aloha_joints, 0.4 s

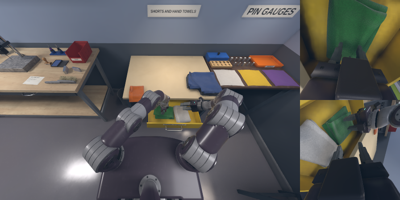R joints 40 52 44 60 -122 -65 -66, 451 -289 836, 29 76 -58, 19 55 82, 51. L joints -37 85 2 58 -2 33 -51, 471 -122 717, 4 -1 -100, -100 0 -4, 45. Torso joints 728. Base. Head 0 56. Camera 14 -3 1592, 56 0 -83, 0 -100 0
[-0.653, 1.478, 0.026, 1.018, -0.026, 0.579, -0.896, 0.48, 0.690, 0.901, 0.768, 1.050, -2.126, -1.136, -1.148, 0.54, 0.728, 0.000, 0.000, 0.000, 0.002, 0.979]

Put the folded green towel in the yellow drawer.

[-0.654, 1.312, 0.156, 1.271, -0.147, 0.330, -0.781, 0.28, 0.690, 0.901, 0.768, 1.050, -2.126, -1.136, -1.147, 0.54, 0.728, 0.000, 0.000, 0.000, 0.001, 0.978]
